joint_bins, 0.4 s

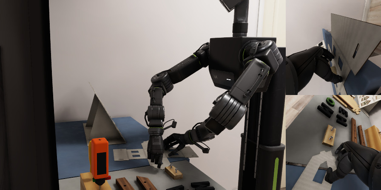R joints 61 4 -96 71 65 -52 -2, 450 101 16, -7 -25 -96, 26 93 -26, 31, tips 13 9 91, 13 69 92, 5 36 63, -8 34 56, -18 33 50. L joints 55 28 -123 111 -37 -50 41, 363 -24 11, 76 -8 -64, 6 100 -6, 59, tips 10 -4 105, 16 -75 105, 4 -75 105, -10 -76 102, -23 -77 91. Torso joints 834. Base. Camera 792 1138 487, -25 -95 -17, -97 25 1

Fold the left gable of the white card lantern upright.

124 130 127 125 127 132 124 96 128 128 128 128 128 128 128 128 128 128 128 128 128 128 128 127 127 128 126 127 128 128 188 129 128 128 129 128 129 128 128 128 128 128 128 128 128 128 128 128 128 128
